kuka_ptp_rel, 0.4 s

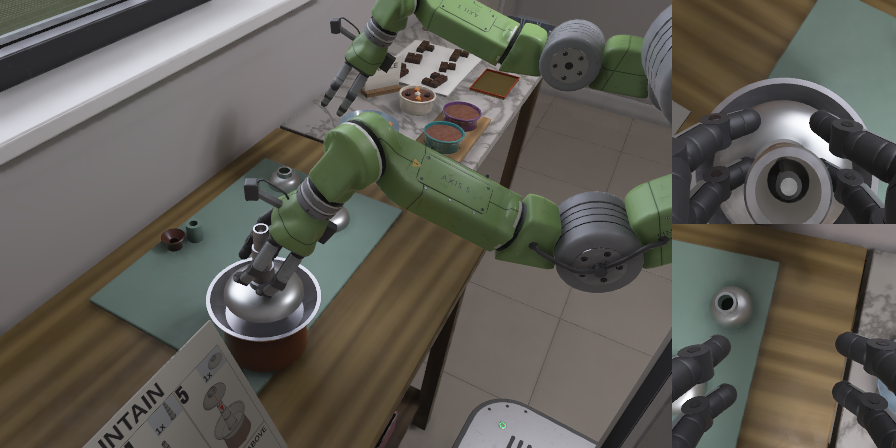R joints -9 7 70 30 155 96 -127, 676 -82 195, 42 14 -90, 31 -95 0, 67, tips 18 -42 147, 18 41 146, -18 41 146, -18 -41 146. L joints 21 -37 78 71 22 -94 129, 510 393 171, 47 30 -83, 54 -84 0, 30, tips 18 23 146, 18 -23 147, -18 -26 147, -18 26 147. Torso joints 815. Base. Camera 106 842 765, 40 -65 -64, -83 -55 5

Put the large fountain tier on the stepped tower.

R: GRIP(66.8)
L: GRIP(54.1)
L: SET_thumb({thumb_x 0.0, thumb_y 13.0, thumb_z -0.4})
L: SET_index({index_x 0.0, index_y -13.4, index_z 0.3})
L: SET_middle({middle_x 0.0, middle_y -13.3, middle_z 4.0})
L: SET_ring({ring_x 0.0, ring_y 13.0, ring_z 3.0})
